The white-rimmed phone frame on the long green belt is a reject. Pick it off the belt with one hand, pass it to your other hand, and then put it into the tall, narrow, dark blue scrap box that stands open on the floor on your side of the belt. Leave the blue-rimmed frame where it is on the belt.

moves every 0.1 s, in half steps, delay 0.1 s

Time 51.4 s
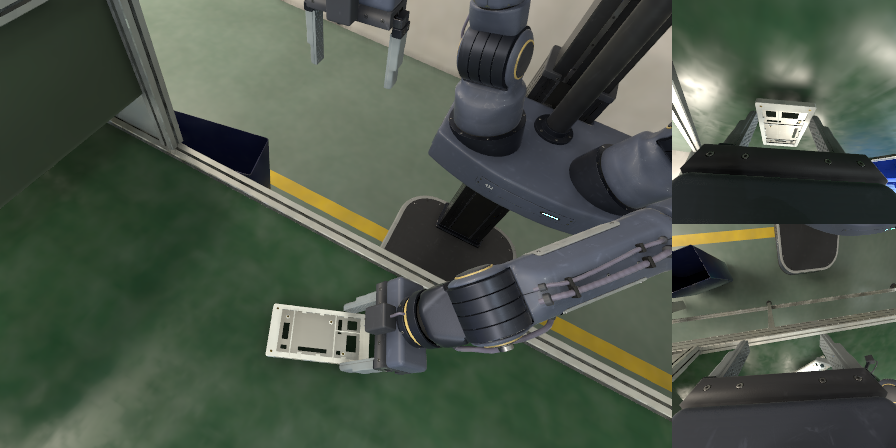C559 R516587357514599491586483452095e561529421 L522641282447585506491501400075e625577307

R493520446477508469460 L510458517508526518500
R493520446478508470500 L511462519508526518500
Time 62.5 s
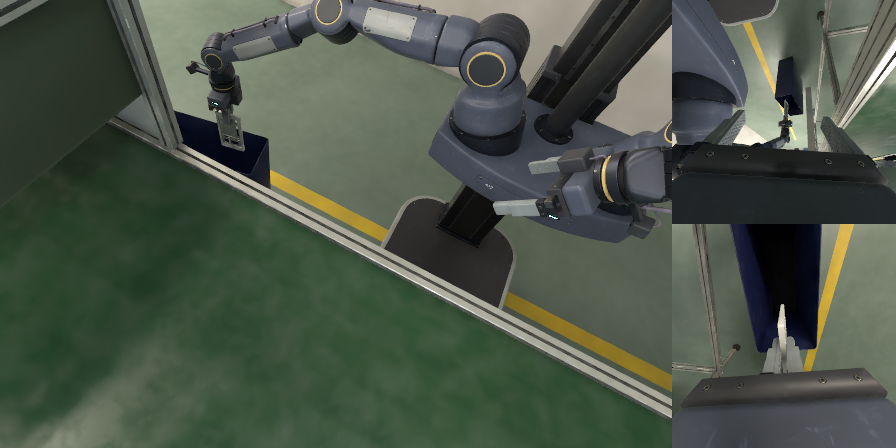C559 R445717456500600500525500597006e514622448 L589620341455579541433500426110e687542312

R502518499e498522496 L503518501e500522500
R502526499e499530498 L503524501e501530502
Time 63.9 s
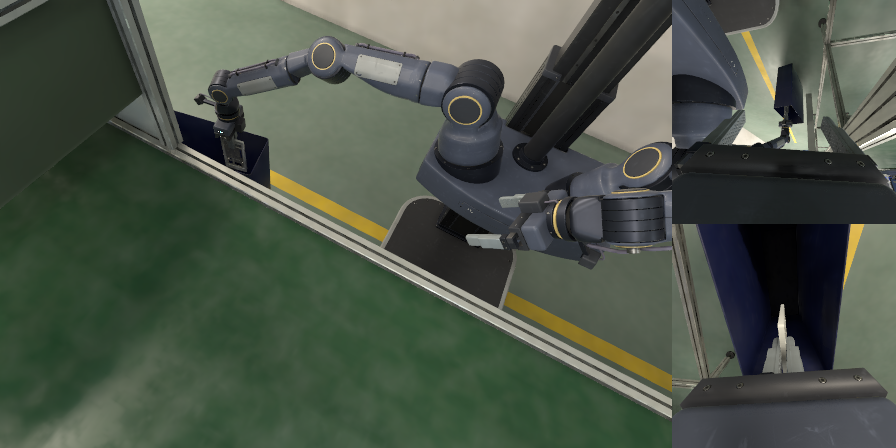C559 R445745456500600500525500597006e514649447 L589647341455579541433500426110e687568311

R502538499e499544498 L503540501e498542501
R502536499e500540500 L503538501e498540501
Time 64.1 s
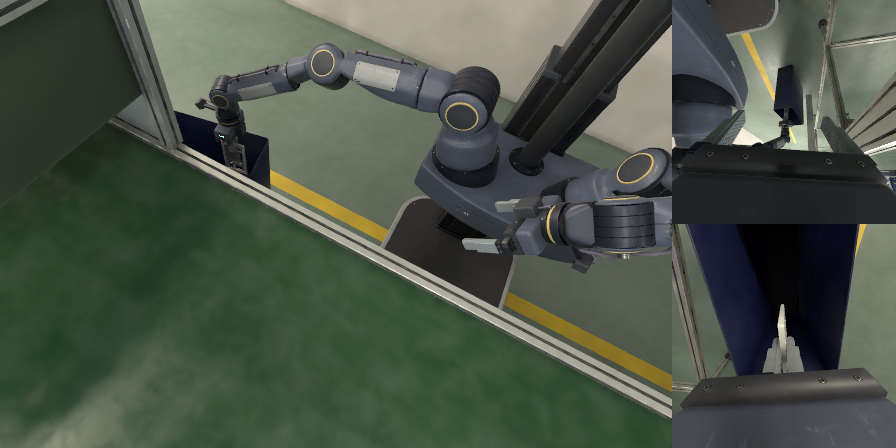C559 R445749456500600500525500597006e514653447 L589652341455579541433500426110e687573311

R503536501e499540498 L502538499e498540501
R503538501e499544498 L503540501e497542499
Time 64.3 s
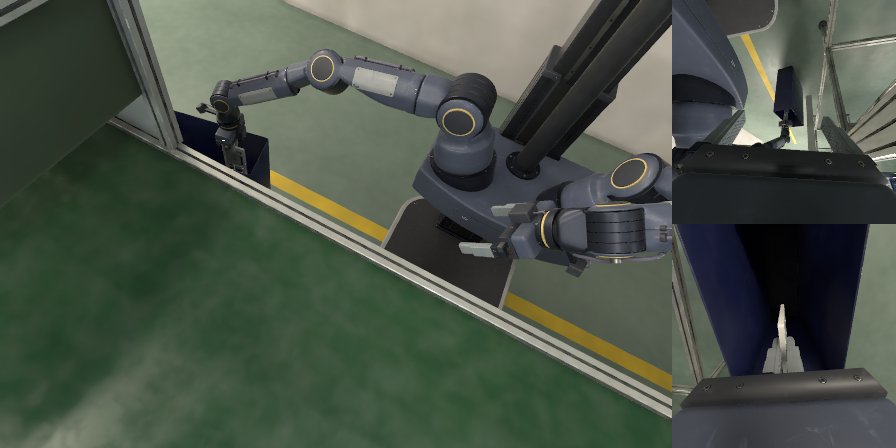C559 R445753456500600500525500597006e514657447 L589656341455579541433500426110e687577311

R500538500e499544498 L503540501e497542499
R502538499e499542498 L503540501e498542501
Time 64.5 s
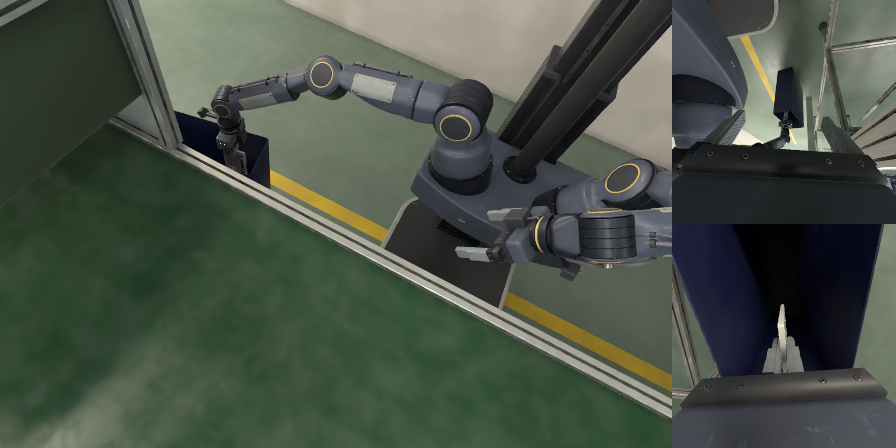C559 R445758456500600500525500597006e514662447 L589660341455579541433500426110e687581311

R502538499e499542498 L502538499e498542501
R503536501e500542500 L503538501e498542501
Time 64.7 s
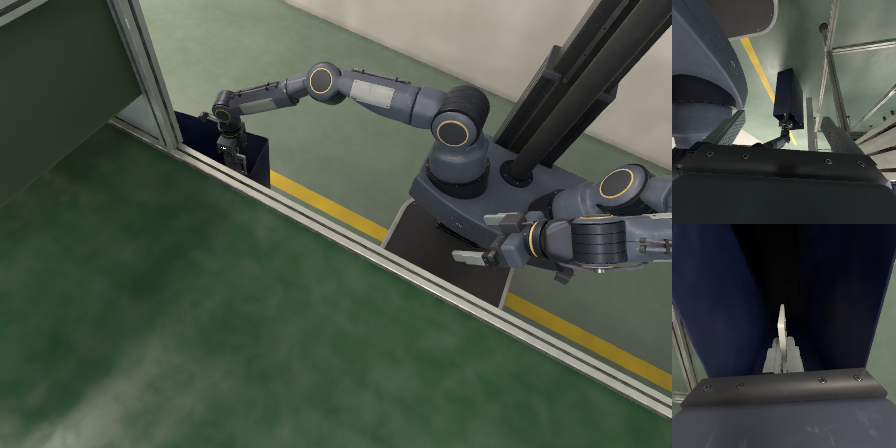C559 R445762456500600500525500597006e514666447 L589664341455579541433500426110e687585311

R501538502e500544500 L503540501e498542501
R503540501e499546498 L503542501e498542501
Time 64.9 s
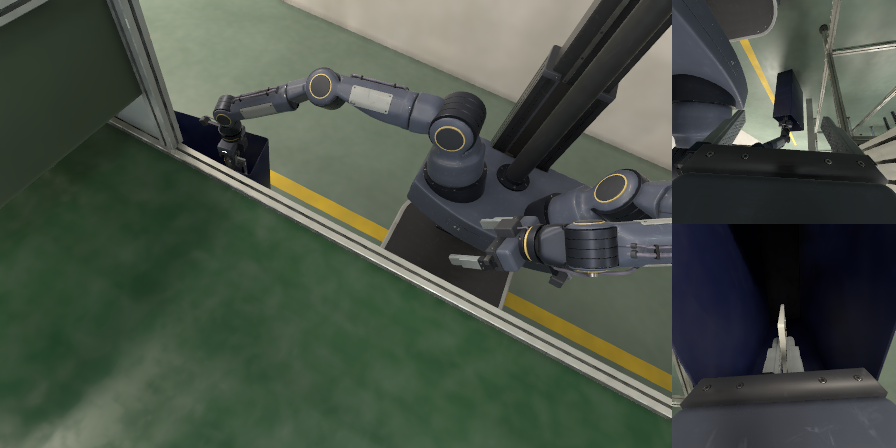C559 R445766456500600500525500597006e514670447 L589669341455579541433500426110e687590311

R502540499e498546496 L502542499e497542499
R502538499e499542498 L503540501e497540499
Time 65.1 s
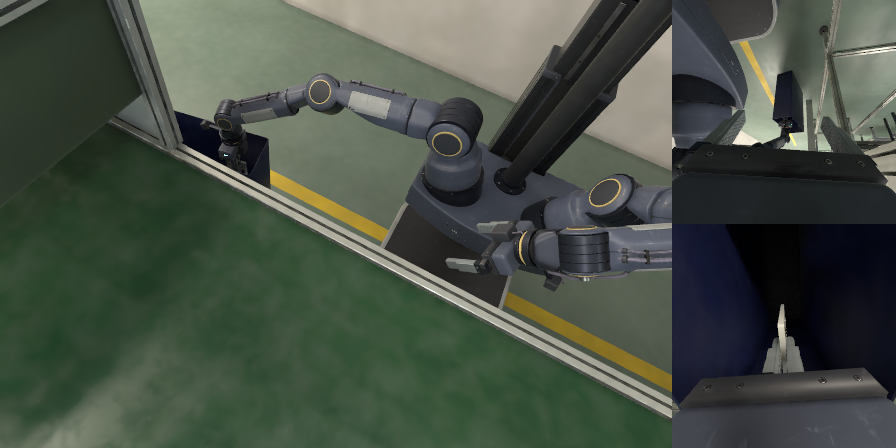C559 R445771456500600500525500597006e514675447 L589673341455579541433500426110e687594311

R500534500e499540498 L503536501e498540501
R503538501e499544498 L503540501e498542501
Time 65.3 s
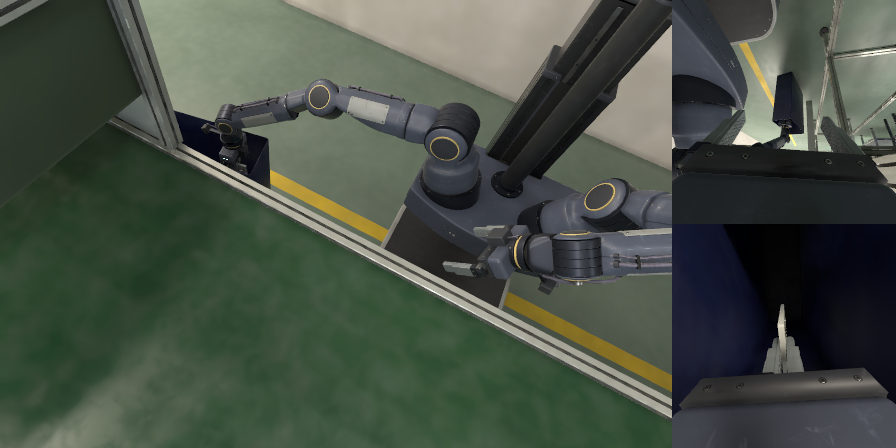C559 R445775456500600500525500597006e514679447 L589677341455579541433500426110e687598311

R502536499e499540498 L502538499e498540501
R502534499e500538500 L503536501e498540501
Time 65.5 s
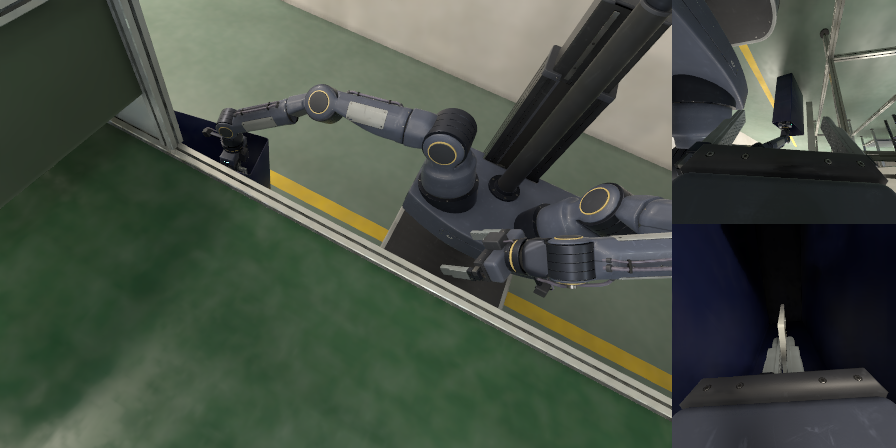C559 R445779456500600500525500597006e514683447 L589681341455579541433500426110e687602311

R500534500e500538500 L501534502e498538501
R501536502e499542498 L503536501e498540501
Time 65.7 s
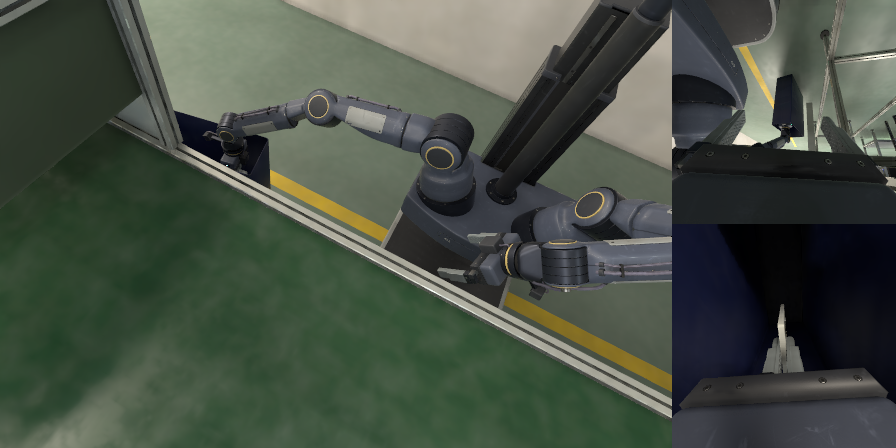C559 R445783456500600500525500597006e514687447 L589685341455579541433500426110e687606311

R503538501e499542498 L502540499e498540501
R502538499e499542498 L502540499e498542501
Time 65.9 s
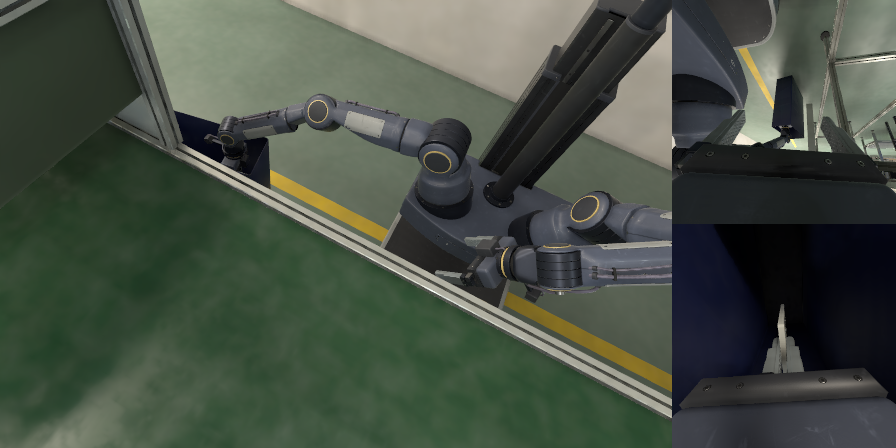C559 R445787456500600500525500597006e514691447 L589689341455579541433500426110e687610311

R502538499e500544500 L501540502e498544501
R500538500e499544498 L503540501e500542500
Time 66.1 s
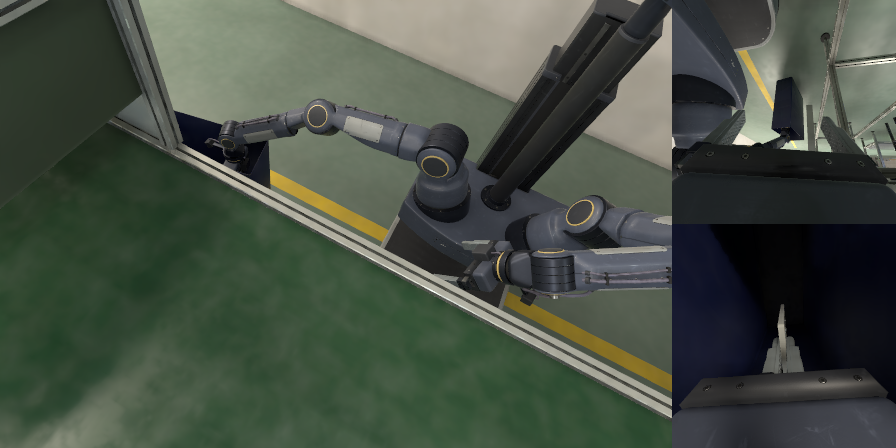C559 R445791456500600500525500597006e514695447 L589694341455579541433500426110e687614311

R501540502e499544498 L503542501e500542500
R502536499e500540500 L503536501e501542502
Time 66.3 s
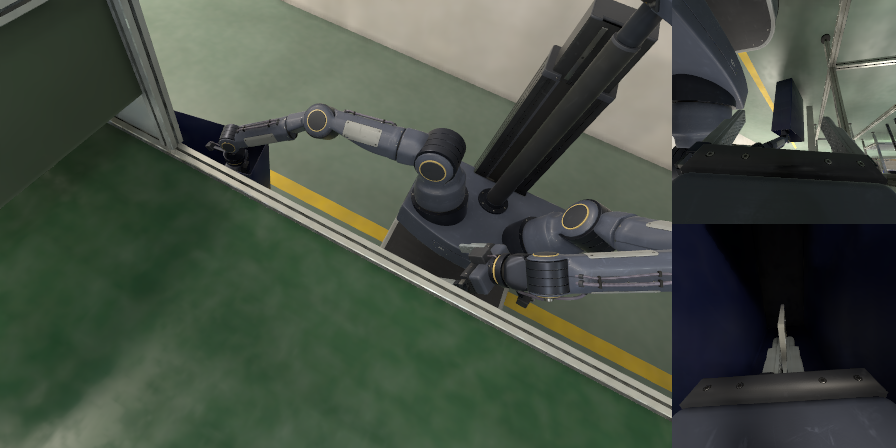C559 R445795456500600500525500597006e514699447 L589698341455579541433500426110e687619311

R503526501e501530506 L503528501e502538505
R501518502e500522504 L502520499e502528505
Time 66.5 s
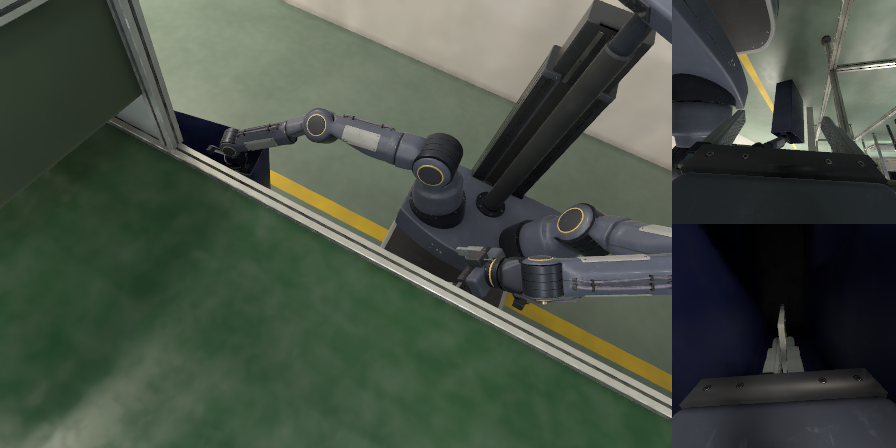C559 R445799456500600500525500597006e514704447 L589702341455579541433500426110e687623311

R501510502e500516500 L500512500e499518503
R502502499 L501504502
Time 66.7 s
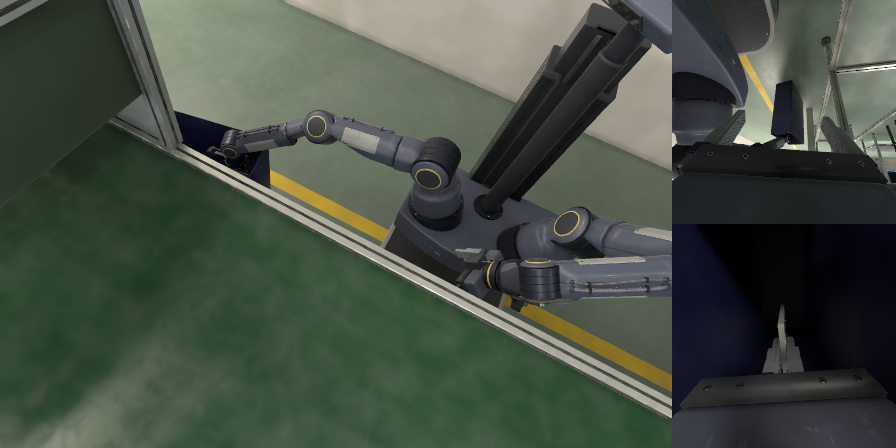C559 R445801456500600500525500597006e514706448 L589704341454579541433500426110e688626312

hold
hold
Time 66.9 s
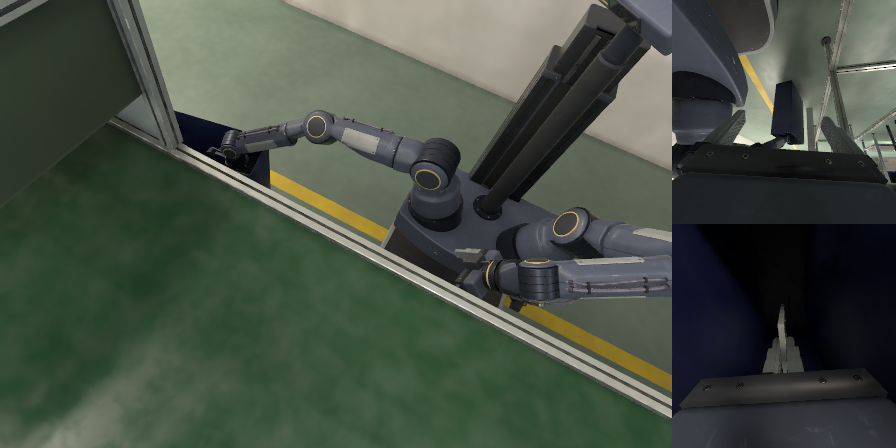C559 R445801456500600500525500597006e514706448 L589704341454579541433500426110e688627312

hold
hold
R500502500500500500522
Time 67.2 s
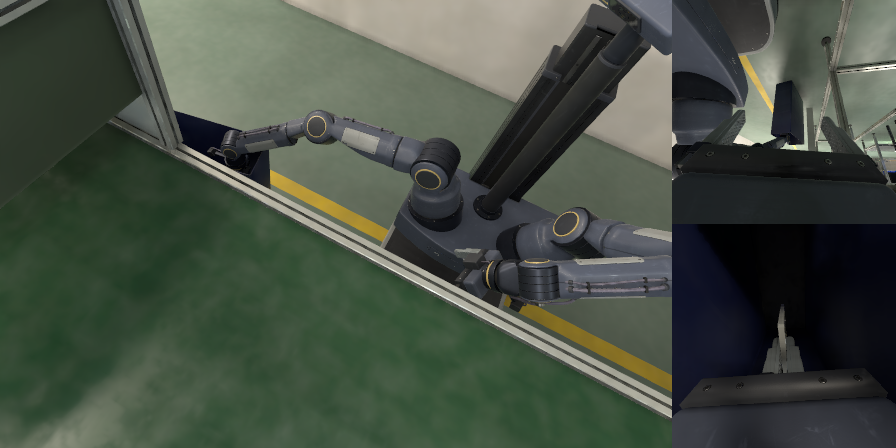C559 R445801456500600500525500597006e514706448 L589704341455579541433500426110e688627312

R501504502
R502500499
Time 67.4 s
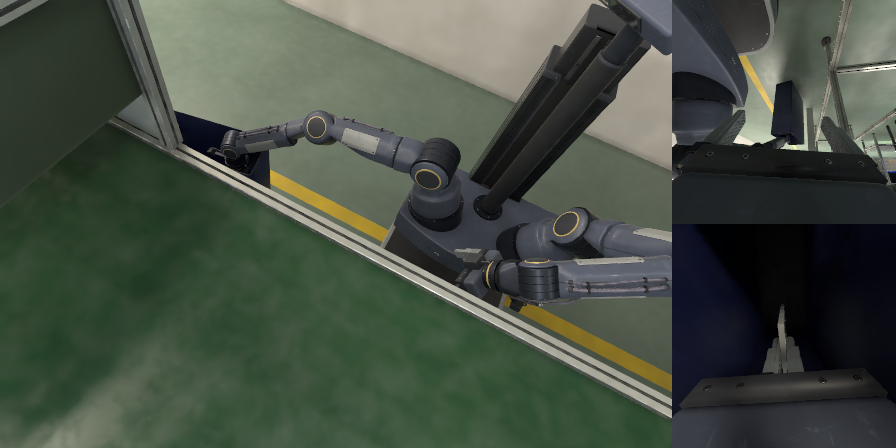C559 R445802456500600500525500597006e514706448 L589704341455579541433500426110e688627312

R502492499
R500474500
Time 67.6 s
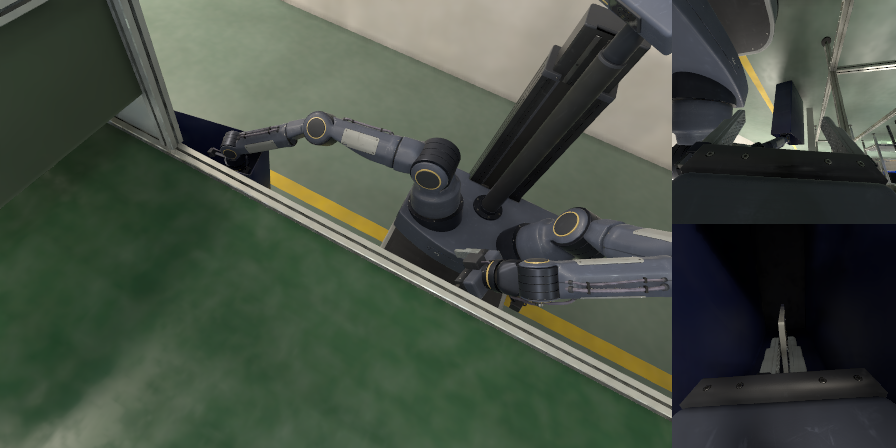C559 R445802456500600500525500597018e514707447 L589704341455579541433500426110e688627312

R501456502
R501432502
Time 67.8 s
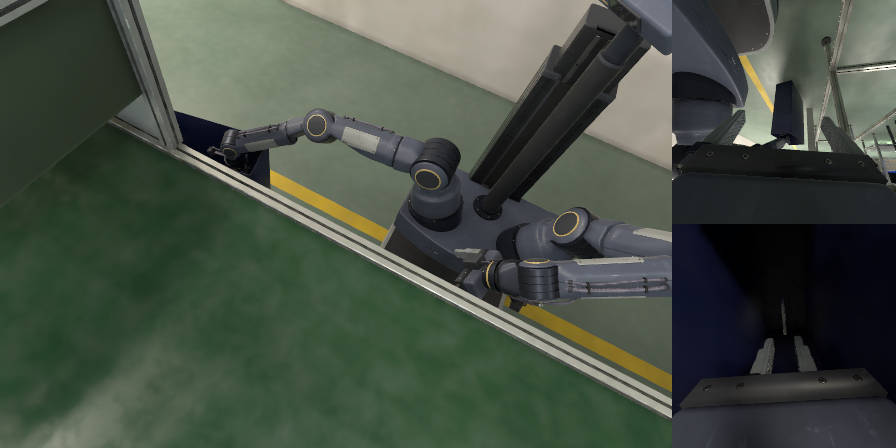C559 R445799456500600500525500597028e514705448 L589704341455579541433500426110e688627312

R503416501e510434528
R500400500
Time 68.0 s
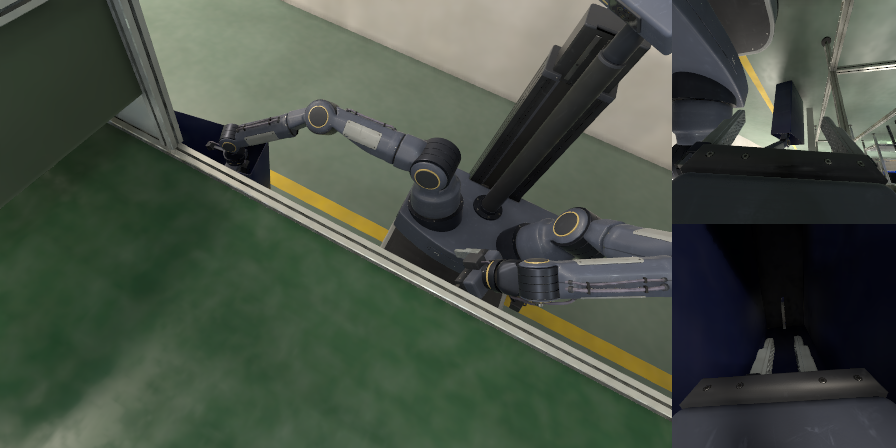C559 R445792456500600500525500597028e514699450 L589704341455579541433500426110e687627312

R500390500
R500384500
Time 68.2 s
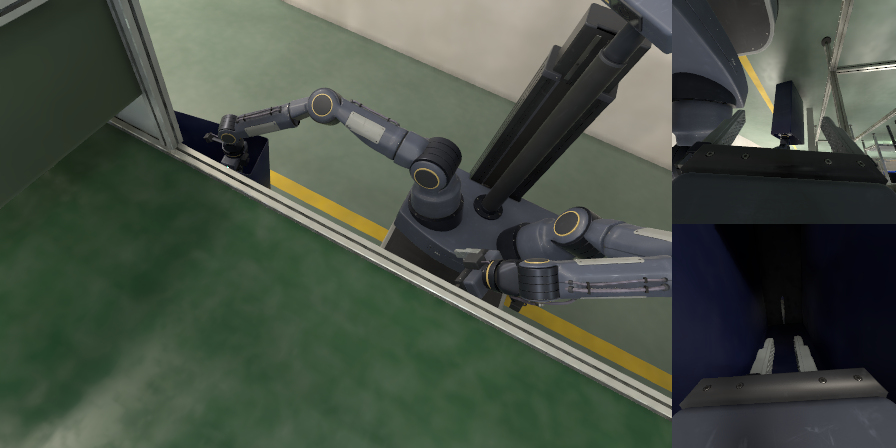C559 R445781456500600500525500597028e516691453 L589704341455579541433500426110e687627311

R502386499
R503384501
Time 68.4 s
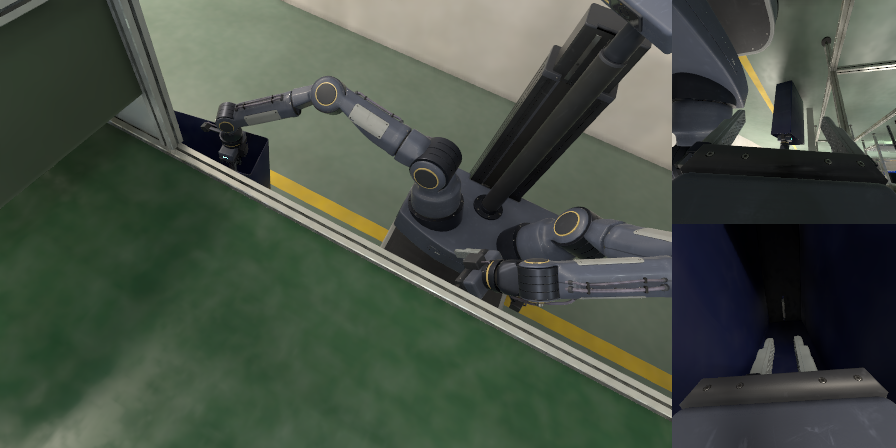C559 R445769456500600500525500597028e517682455 L589704341455579541432500426110e687627311

R503384501
R500386500
